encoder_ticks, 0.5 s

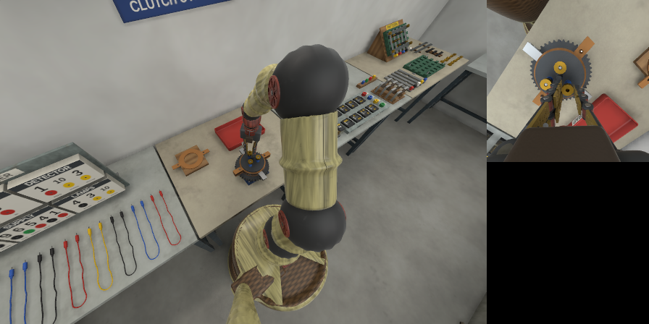R joints 22 -2 34 108 0 40 -155, 447 -165 156, -1 0 -100, 72 69 0, 25. Torso joints 253. Camera 34 152 880, 44 -30 -85, -55 -83 0
2296,2031,2429,3276,2047,2506,280,25,253

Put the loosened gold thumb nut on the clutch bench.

2360,2047,2405,3239,2046,2552,463,15,253
